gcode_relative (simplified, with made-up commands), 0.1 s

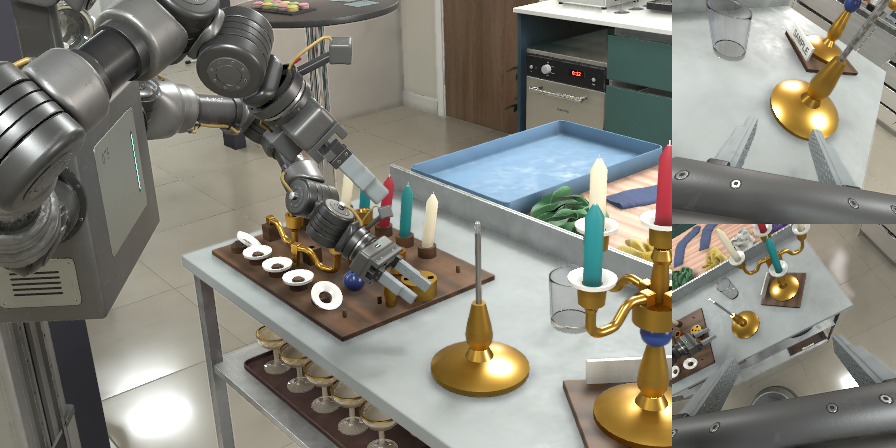R 497 -277 525, 55 30 -78, 39 -92 -8, 110. L 573 240 103, 75 -42 -51, -41 -90 13, 61. Camera 542 -1300 889, -6 92 -39, 100 4 -7

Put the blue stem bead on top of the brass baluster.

T2 G91 G1 X-11.2 Y14.5 Z2.7 A0.6 B2.1 C3.1 S61.0
